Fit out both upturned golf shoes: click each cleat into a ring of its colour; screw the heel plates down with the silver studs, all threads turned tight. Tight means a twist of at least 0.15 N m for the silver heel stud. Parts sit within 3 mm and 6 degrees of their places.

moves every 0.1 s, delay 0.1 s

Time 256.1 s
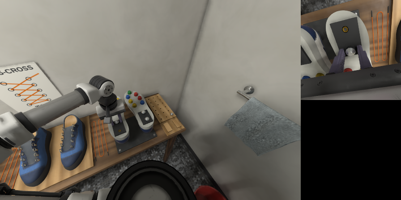C546 R461625323501600500414500448031e417556244

R501500500500447500500e499503500
R500499500500459500500
R500499500500479500500
R500500500
hold
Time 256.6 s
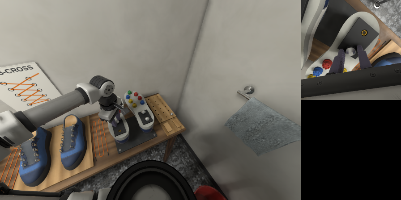C546 R461624323500600500475500403031e418554244

hold
R500500500500500500482
hold
hold
hold
hold
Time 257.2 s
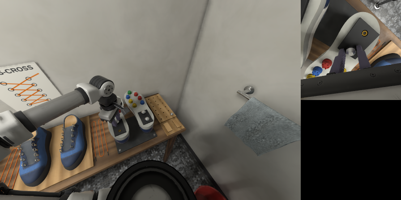C546 R461625323501600500476500403022e418554244

hold
R500500500500512500500
R500500500500533500500
R500500500500548500500
R500500500500552500500
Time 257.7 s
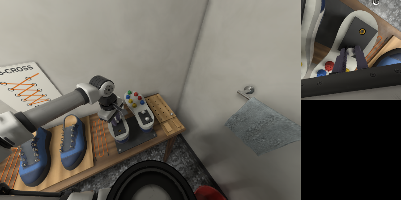C546 R461625323501600500455500411022e417556244

R500500500500553500500
R500500499500553500500e495520501
R500500499500553500500
R500500499500553500500
R500500499500554500500
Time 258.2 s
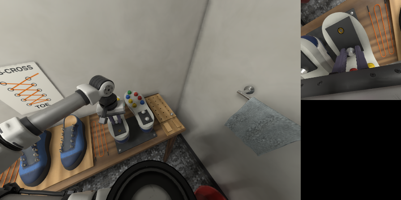C546 R461624323501600500401500486022e415565245

R499500499500554500500
R499501499500553500500
R499501499500553500500
R499501499500553500500
R499501499500553500500
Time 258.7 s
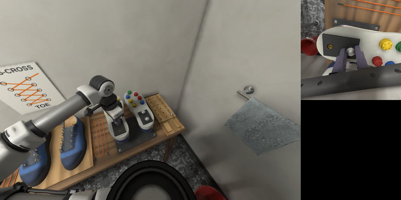C546 R461624323501600500433501575022e414572246

R499501499500554500500
R499501500500554500500
R499501500500553500500
R499501500500553500500
R499501500500553500500e500497499
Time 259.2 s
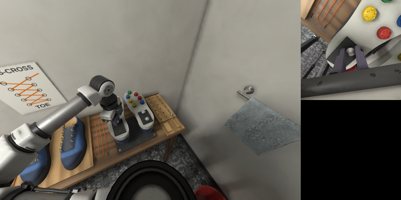C546 R461625323501600499525501597022e413578248

R499501500500553500500
R499501500501553500500
R499501500501554500500
R499501500500555500500
R499501500500554500500
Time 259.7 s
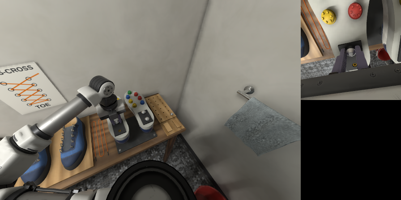C546 R461625323500600500594500534022e413580247

R499501500500542500510
R500501500500522500508
hold
hold
hold
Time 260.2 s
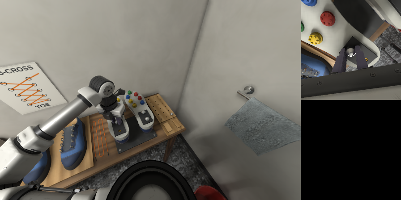C546 R461625323501600500597499477022e413583248

hold
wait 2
R503490501
R508482504500498500500e501475506
R520480511500490500500e504461518
R533483518500481500503e507464533
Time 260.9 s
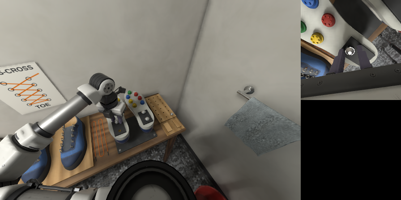C546 R462621323501600500597499478030e413578249

R543489522500474500500
R547494524500469500500
R548497525500467499500
R549499525500466499500
R549500525500466500500
